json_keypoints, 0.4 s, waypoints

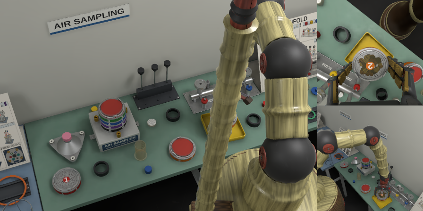R 555 30 81, 0 1 -100, -84 54 1, 106. Base. Camera -508 321 1500, 62 -1 -78, -2 -100 1
{"arm": {"points": [555.4, 29.1, 200.6, 608.4, -3.9, 80.1, 502.0, 64.5, 81.0]}, "base": [0.0, 0.0, 0.000]}

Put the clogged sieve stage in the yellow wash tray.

{"arm": {"points": [554.7, 24.9, 179.8, 605.0, -5.3, 60.0, 506.1, 55.8, 59.5]}, "base": [0.0, -0.1, 0.000]}
